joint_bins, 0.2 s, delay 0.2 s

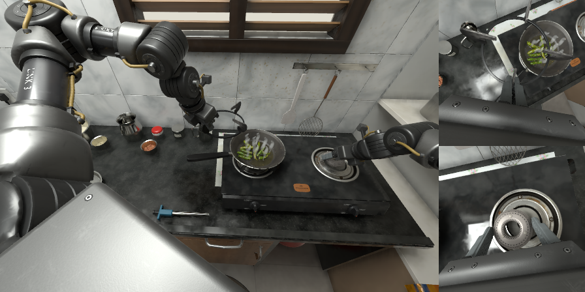R joints 86 14 -103 53 -46 2 -82, 759 -128 147, 42 28 -86, 56 -83 0, 81. L joints 120 54 -109 133 -73 -7 -22, 487 311 313, 41 -7 -91, -17 -99 0, 3. Torso joints 818. Base. Head 32 47. Camera 119 42 694, 59 36 -73, 53 -85 0

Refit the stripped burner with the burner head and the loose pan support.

127 127 127 124 129 130 126 175 128 128 128 128 128 128 128 0 128 128 128 128 128 128
